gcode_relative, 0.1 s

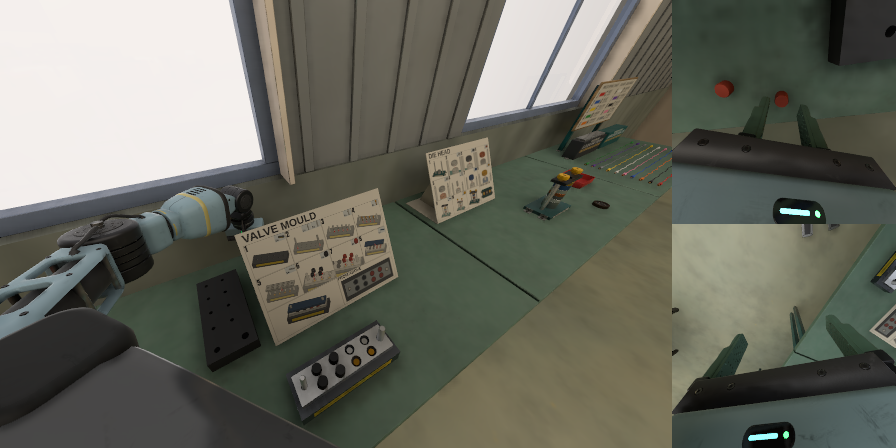R 344 -392 402, 0 0 -100, 0 100 0, 110. L 561 492 47, -1 0 -100, -50 87 0, 39. Base. Head 20 38. Camera 139 30 598, 74 27 -61, 34 -94 0

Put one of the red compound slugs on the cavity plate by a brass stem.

G4 P0
